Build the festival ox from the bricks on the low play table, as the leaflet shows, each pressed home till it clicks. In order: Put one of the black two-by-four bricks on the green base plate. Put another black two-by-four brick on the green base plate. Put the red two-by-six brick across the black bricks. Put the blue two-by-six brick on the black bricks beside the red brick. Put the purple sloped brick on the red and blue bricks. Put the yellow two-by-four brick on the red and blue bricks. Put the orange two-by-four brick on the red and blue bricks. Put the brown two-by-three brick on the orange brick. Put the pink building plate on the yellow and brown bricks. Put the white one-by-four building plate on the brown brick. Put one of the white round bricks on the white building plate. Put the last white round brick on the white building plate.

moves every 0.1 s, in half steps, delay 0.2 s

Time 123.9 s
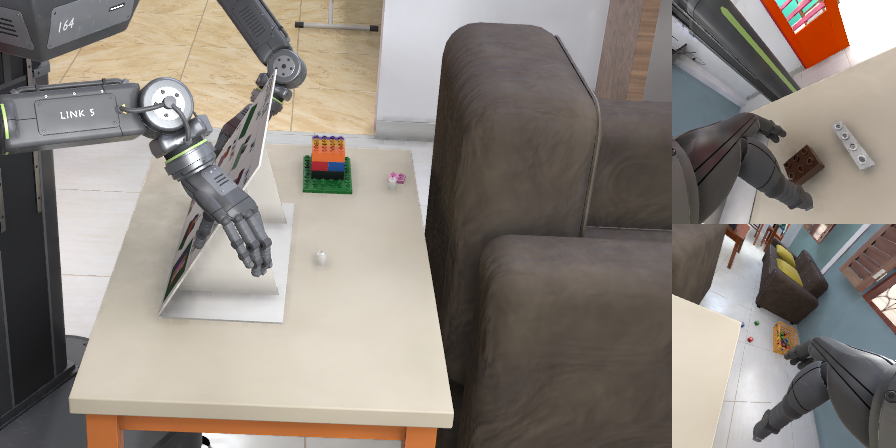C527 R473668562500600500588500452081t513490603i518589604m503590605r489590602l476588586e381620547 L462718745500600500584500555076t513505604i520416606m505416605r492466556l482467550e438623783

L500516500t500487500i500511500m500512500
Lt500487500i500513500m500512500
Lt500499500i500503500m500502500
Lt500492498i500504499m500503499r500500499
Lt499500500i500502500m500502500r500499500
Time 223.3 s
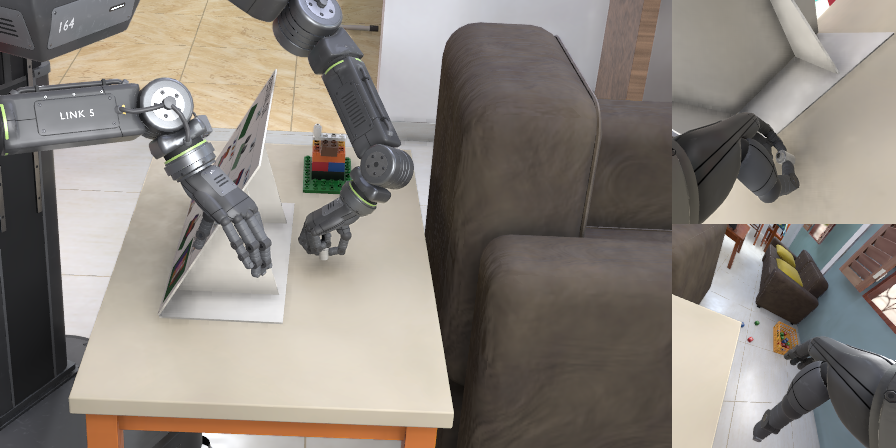C527 R473668562500600500588500452081t513490603i518589604m503590605r489590602l476588586e381620547 L504724668501600500600499502005t515474590i515451592m505463553r492466548l482466544e493635711

L508448616499480502500
L510442635500478500500t500495498r500499499
L512440649502476501500
L512440655502474501500
L513442658502472501500e462440619
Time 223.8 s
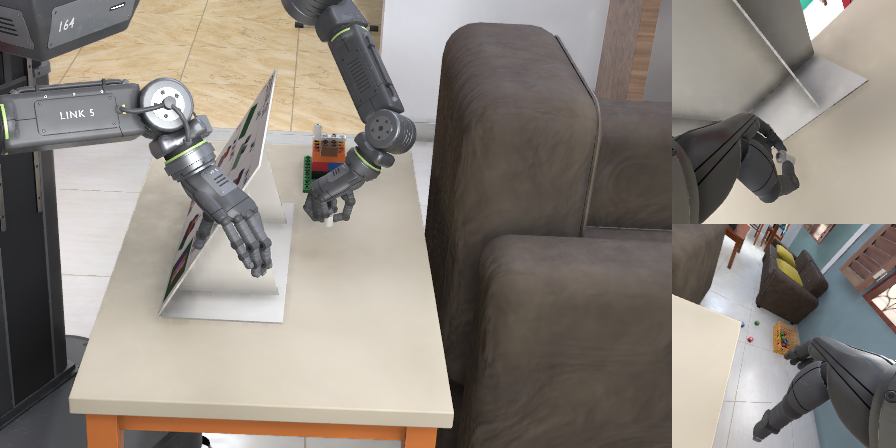C527 R473668562500600500588500453081t513490603i518589604m503590605r489590602l476588586e381620547 L506716686501600499599500513005t515474590i515451592m505463553r492465547l482465543e494626732

L511444659500472500500
L513448661500472500500
L513450661502472501500
L513452661502472501500
L511458654502474501500
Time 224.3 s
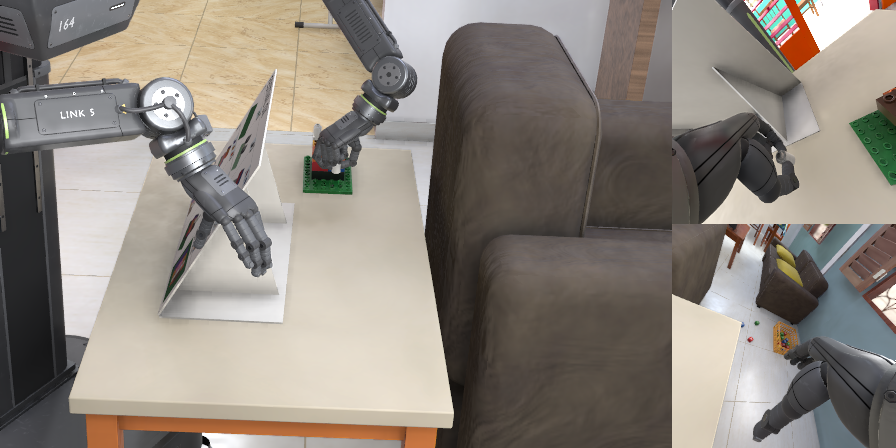C527 R473668562500600500588500453081t513490603i518589604m503590605r489590602l476588586e381620547 L509705717501600499595499531005t514474590i515451592m505463553r492464547l482465543e487615756

L509464640500476500500
L508474616500480500500
L506486588500486500500
L504494558
L501500530503496500500
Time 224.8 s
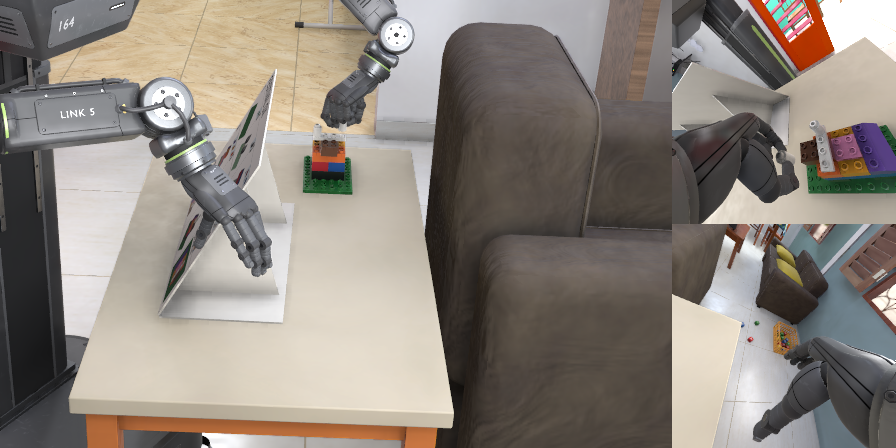C527 R473667562500600500588500453081t513490603i518589604m503590605r489590602l476588586e381620547 L511697746500600499588500547005t514474590i515451592m505463553r492464547l482465543e478608768

hold
hold
L497498500
hold
hold
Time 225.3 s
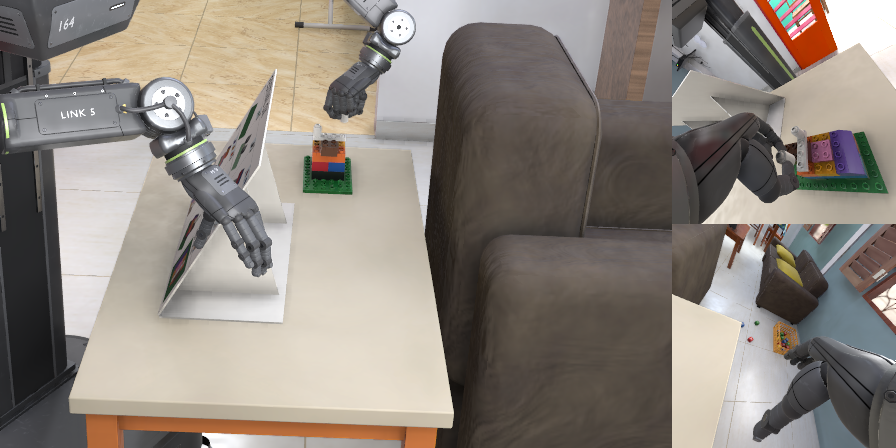C527 R473668562500600500588500452081t513490603i518589604m503590605r489590602l476588586e381620547 L512697753500600500586500551005t514474590i515451592m505463553r492464547l482465543e477607769

L497512497496500502500
L495526496493500505500
L495534496
L495536496
L497530497
L498522499
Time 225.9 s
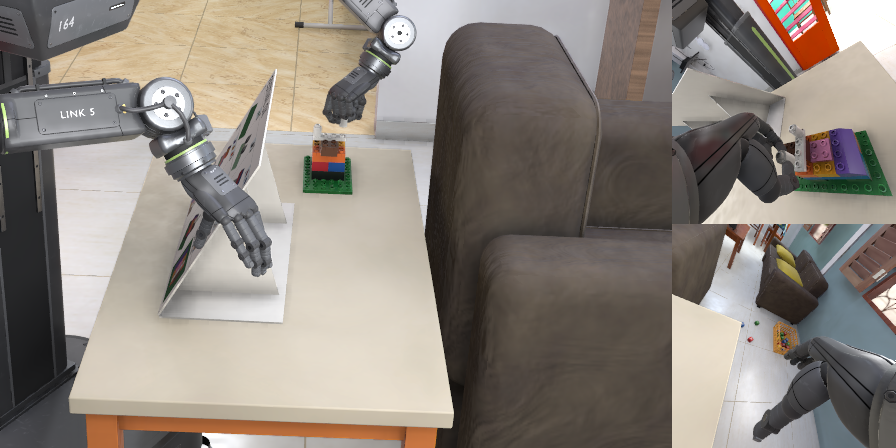C527 R473668562500600500588500452081t513490603i518589604m503590605r489590602l476588586e381620547 L512700753498600498586503550005t514474590i515451592m505463553r492464547l482465543e478610767

L498512499
hold
hold
hold
L499504502
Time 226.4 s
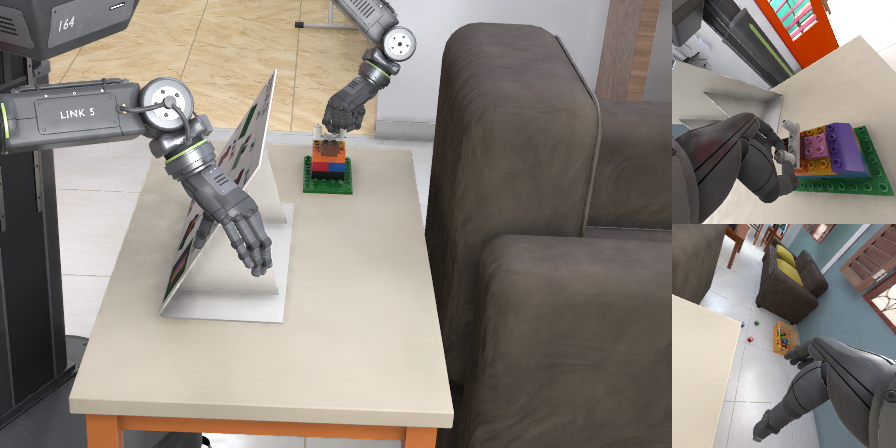C527 R473667562500600500588500452081t513490603i518589604m503590605r489590602l476588586e381620547 L512704753498600497586503550005t514474590i515451592m505463553r492464547l482465543e479613765

hold
hold
hold
L497504500
hold
